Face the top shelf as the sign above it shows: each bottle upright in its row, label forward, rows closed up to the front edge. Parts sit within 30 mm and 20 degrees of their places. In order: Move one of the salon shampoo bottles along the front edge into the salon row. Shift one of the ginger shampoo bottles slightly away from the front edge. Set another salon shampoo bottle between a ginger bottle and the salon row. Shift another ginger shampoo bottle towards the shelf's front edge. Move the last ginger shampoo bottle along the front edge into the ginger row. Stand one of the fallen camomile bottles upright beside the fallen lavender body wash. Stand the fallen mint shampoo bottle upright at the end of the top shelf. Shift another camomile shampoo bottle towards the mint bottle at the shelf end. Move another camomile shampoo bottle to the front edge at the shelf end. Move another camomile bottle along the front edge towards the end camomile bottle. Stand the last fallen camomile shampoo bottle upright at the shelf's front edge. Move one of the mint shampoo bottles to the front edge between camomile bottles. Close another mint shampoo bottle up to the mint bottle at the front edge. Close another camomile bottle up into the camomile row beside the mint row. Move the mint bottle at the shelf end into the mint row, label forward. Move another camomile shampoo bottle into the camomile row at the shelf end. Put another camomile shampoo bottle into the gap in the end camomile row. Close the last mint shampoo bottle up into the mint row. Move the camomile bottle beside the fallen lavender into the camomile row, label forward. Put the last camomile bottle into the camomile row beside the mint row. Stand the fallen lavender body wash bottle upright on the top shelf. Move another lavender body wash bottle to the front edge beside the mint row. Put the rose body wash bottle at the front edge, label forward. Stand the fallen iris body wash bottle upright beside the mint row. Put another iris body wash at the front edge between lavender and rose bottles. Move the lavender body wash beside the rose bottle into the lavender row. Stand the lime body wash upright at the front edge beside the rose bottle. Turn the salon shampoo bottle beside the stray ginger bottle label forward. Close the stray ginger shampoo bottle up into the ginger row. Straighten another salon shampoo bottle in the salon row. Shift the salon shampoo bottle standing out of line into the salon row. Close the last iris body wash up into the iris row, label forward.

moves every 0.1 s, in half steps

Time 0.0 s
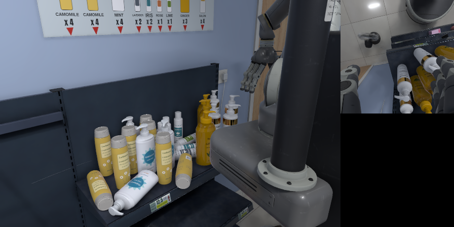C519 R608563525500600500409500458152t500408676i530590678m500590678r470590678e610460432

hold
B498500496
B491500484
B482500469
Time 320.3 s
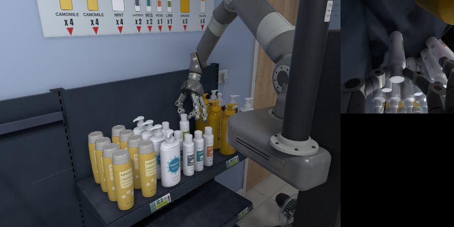C519 R518598527475591467572494430022t500475675i530594676m500521678r470595676e565473478

hold
hold
hold
hold
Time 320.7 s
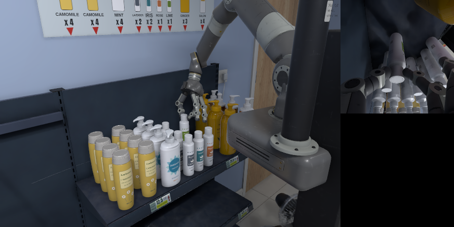C519 R518598527475591467572494430022t500475675i530594676m500521678r470595676e565473478

R513490494
R529484487
R548482480500502500500
R564484472
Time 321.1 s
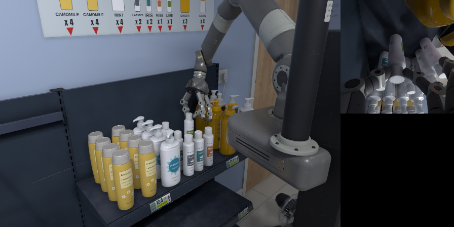C519 R526596523475591468571495430022t500475675i530594676m500521678r470595676e568469476

R581488465498502501500
R593490459500502500500
R593492459e548468476
R584498461499498498500
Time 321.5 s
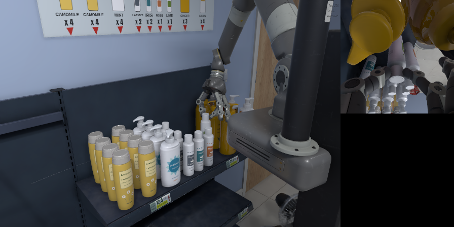C519 R546594515474591468570495429022t500475675i530594676m500521678r470595676e577460470

R565510468497490499500
R546520475497484499500
R525530473499480498500
R513534470500480500500
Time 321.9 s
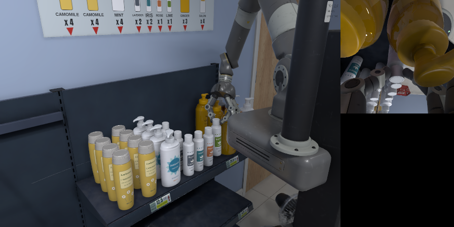C519 R554599508479591465578495438022t500475675i530594676m500521678r470595676e581460470

R505528478500484500500
R501522488t500507498m500489497
R498514496t500502499m500496499
Rt500499500m500501500
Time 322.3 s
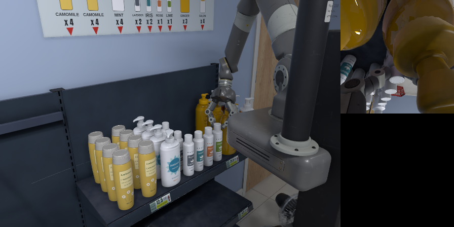C519 R555603506480591464581495442023t500475675i530594676m500522678r470595676e581462472

Rt500497500m500502500
Rt500496500m500503500
Rt500495500m500504500
R500498500t500495500i500514493m500507500r500514492
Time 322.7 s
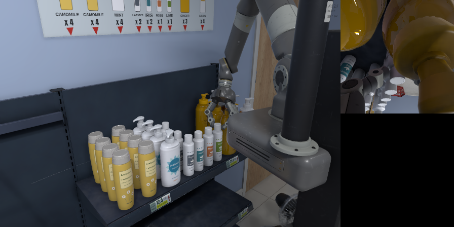C519 R555604506480591464581494442032t500471675i530595676m500526678r470595676e580462472

Ri500520489r500517491
Ri500522486r500517490
Ri500516489r500514490
Rt500499500i500511491r500513490
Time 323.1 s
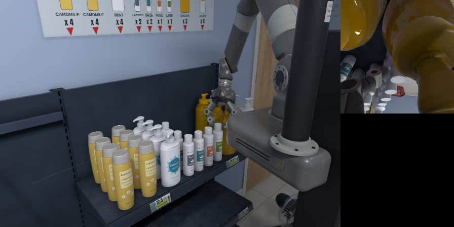C519 R555603506480591464581494442039t500468675i530620661m500530678r470616663e580462472

Ri500506495
Ri500502498r500506495
hold
Ri500505496
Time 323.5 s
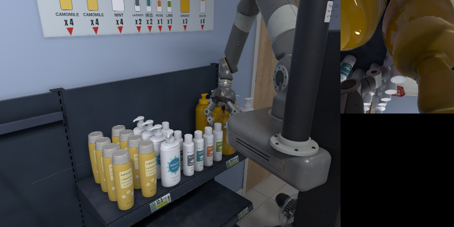C519 R555603506480591464581494442040t500468675i530621660m500531678r470624657e580462472

hold
Ri500503497
hold
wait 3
R497500499
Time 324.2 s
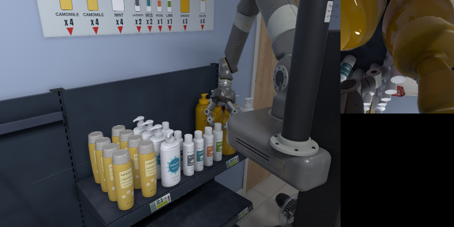C519 R555603506480591464581494442040t500468675i530625657m500531678r470624657e580462472

hold
hold
hold
R505482506
